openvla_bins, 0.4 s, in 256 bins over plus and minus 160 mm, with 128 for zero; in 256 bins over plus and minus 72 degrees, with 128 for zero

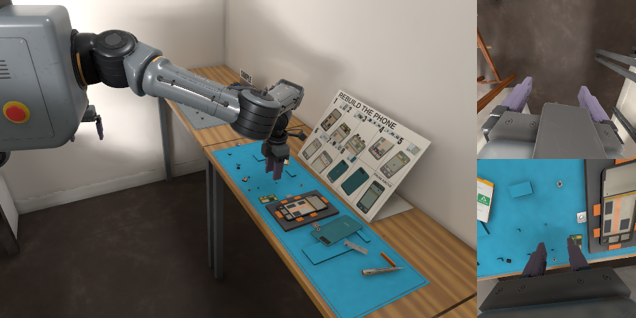R 118 44 1177, -3 84 55, 41 51 -75, 41. L -585 -86 1339, -3 84 55, 98 -8 17, 94. Base. Camera 1572, 3 -84 -55

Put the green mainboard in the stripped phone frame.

124 137 118 130 90 103 188 128 128 128 128 128 128 255 128 128 128
